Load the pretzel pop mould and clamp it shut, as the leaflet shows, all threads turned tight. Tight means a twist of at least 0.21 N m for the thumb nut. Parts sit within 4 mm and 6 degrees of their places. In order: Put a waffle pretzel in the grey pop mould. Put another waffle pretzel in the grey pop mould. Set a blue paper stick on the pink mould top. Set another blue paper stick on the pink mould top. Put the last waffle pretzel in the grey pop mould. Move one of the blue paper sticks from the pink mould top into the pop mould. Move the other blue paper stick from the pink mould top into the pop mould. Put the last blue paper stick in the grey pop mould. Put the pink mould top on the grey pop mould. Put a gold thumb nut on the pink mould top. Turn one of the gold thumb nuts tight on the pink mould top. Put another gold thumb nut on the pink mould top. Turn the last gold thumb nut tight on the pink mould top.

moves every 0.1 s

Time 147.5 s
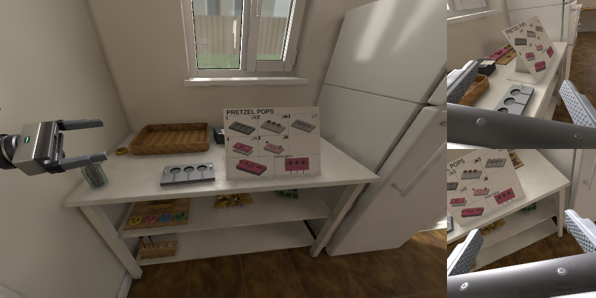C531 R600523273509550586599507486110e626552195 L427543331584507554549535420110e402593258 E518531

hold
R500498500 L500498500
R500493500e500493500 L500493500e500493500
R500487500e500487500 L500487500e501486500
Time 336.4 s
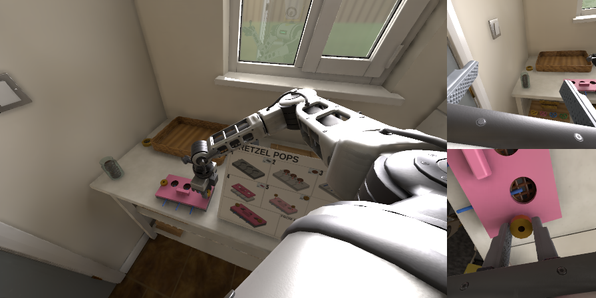C542 R485633329500600500544500590028e549546335 L372539227505507600593535493110e417588165 E464542

R499502500500553501500
R499502500500553500500
R499502500500554500500
R499502500500554500500
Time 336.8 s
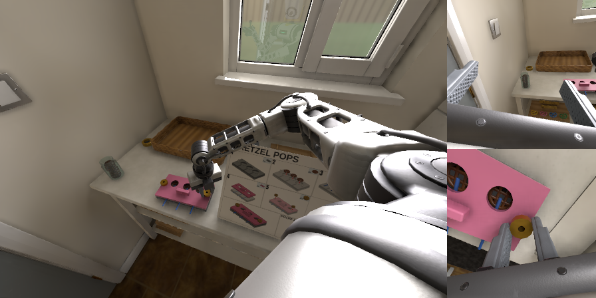C542 R485633329500600500595500532028e550548335 L372539227505507600593535493110e417588164 E464542

R499502500500553500500e502504499
R500503500500549500500
R500502500500531500500
R500502500500512500500
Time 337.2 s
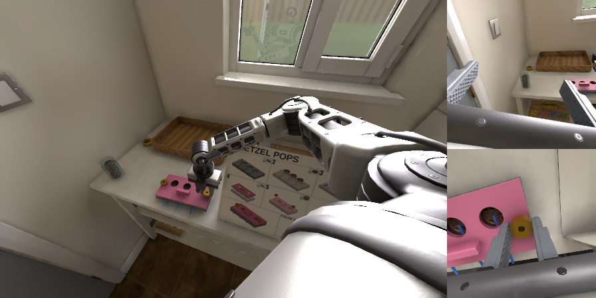C542 R485633329500600500595500468028e551550334 L372539227505507600593535493110e417588165 E464542

hold
hold
R500500500500500500500
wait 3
R500500500500500500510
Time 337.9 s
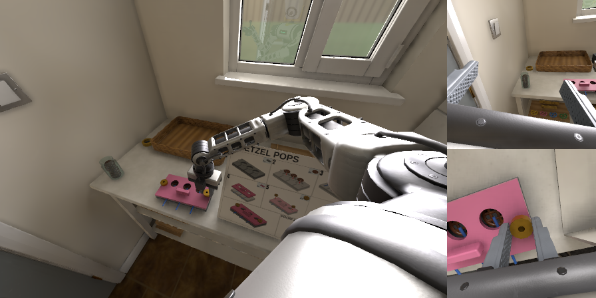C542 R485633329500600500594500466028e551550334 L372539227505507600593535493110e417588164 E464542

hold
hold
hold
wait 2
R500501500500478500500
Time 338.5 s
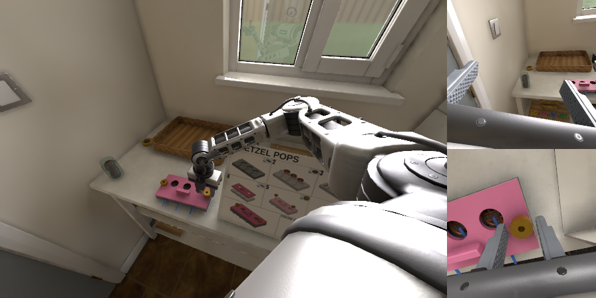C542 R485633329500600500595500469038e551550334 L372539227505507600593535493110e417588164 E464542

R500502500500456500500
R499502500500447500500
R499501500500447500500
R500500500500447500500e497492502
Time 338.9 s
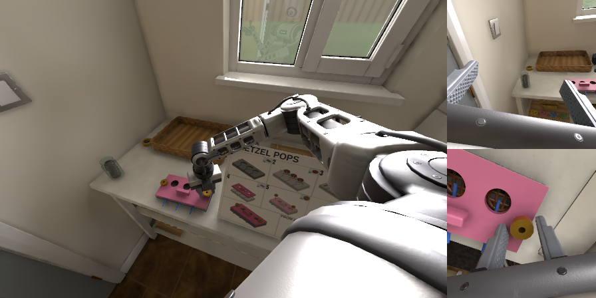C542 R485633329500600500590500543038e550549335 L372539227505507600593535493110e417588164 E464542

R500500500500446500500
R500500500500446500500
R500500500500447500500
R500499500500447500500
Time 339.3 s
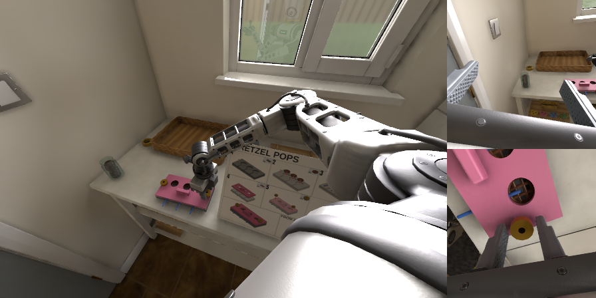C542 R484633329500600500533500595038e549546335 L372539227505507600593535493110e417588164 E464542

R500500500499447500500e497491502
R500500500499447500500
R500500500500447500500
R500500500500447500500
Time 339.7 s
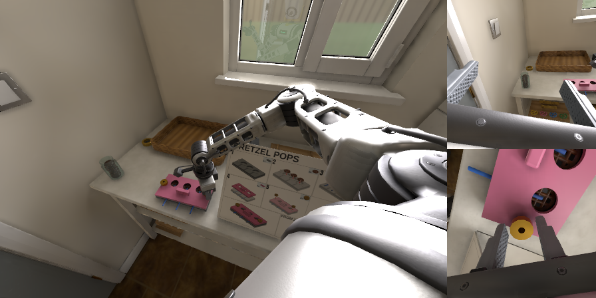C542 R485633329500600500456500590038e547543336 L372538227505507600593535493110e417588164 E464542

R500500500500447500500
R500500500500447500500
R500500500500446500500e496493501
R500500500500446500500
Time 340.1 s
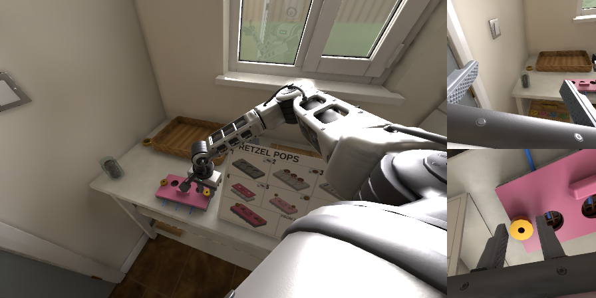C542 R484633329500600500405500532038e546542336 L372538227505507600593535493110e417588164 E464542

R500500500500447500500
R500500500500447500500
R500500500500447500500
R500500500500447500500e496495500
